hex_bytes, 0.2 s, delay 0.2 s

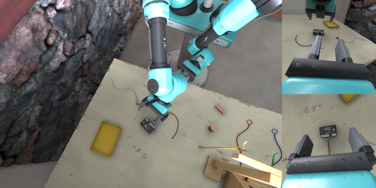R -16 655 131, -48 74 -47, -69 1 72, 94. L 121 663 301, -76 -6 -65, -65 5 76, 38. Camera 772, -8 94 33, 100 8 0

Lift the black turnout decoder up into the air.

7F27E77FC8047F87EC0007F98097FA80080080098A
